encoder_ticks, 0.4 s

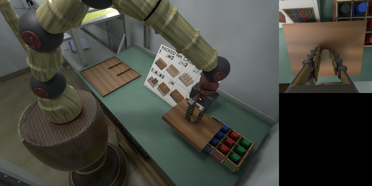R joints 25 21 27 81 1 51 -46, 594 -264 149, -1 1 -100, 34 -94 -1, 28. Torso joints 258. Base. Camera 231 -543 715, 23 66 -72, 94 -35 -2
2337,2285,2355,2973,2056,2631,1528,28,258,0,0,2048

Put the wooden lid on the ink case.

2353,2318,2342,2935,2051,2641,1516,18,258,0,0,2048
